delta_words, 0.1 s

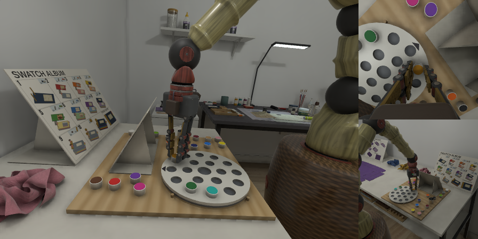R 10 241 467, 0 100 0, -83 0 56, 26. Base. Camera 299, 2 28 96, 100 -8 0

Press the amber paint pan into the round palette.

R down 10 close 9
